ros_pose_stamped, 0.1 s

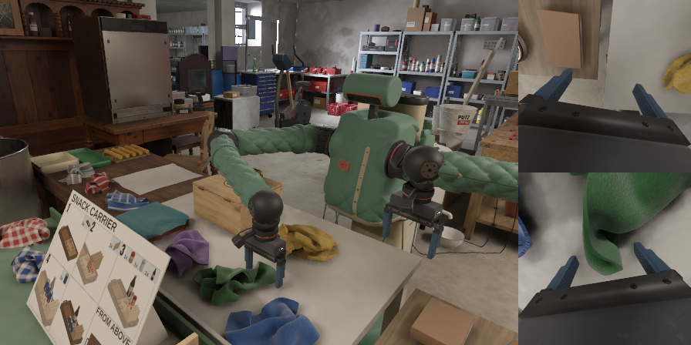R 794 192 20, 0 0 -100, 14 -99 0, 100. L 549 459 158, 0 0 -100, 0 -100 0, 110. Camera 1325 798 616, -60 -72 -35, -77 63 2
right_pose: {position: {x: 0.7943, y: 0.1923, z: 0.0198}, orientation: {x: 0.997, y: 0.073, z: 0.002, w: 0.001}}
right_gripper: {position: 0.1000}
left_pose: {position: {x: 0.5493, y: 0.4586, z: 0.1578}, orientation: {x: 1.000, y: 0.000, z: -0.001, w: 0.000}}
left_gripper: {position: 0.1100}

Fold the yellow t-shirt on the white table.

right_pose: {position: {x: 0.7946, y: 0.1924, z: 0.0201}, orientation: {x: 0.997, y: 0.073, z: 0.002, w: 0.001}}
right_gripper: {position: 0.0600}
left_pose: {position: {x: 0.5493, y: 0.4589, z: 0.1577}, orientation: {x: 1.000, y: 0.001, z: 0.000, w: 0.000}}
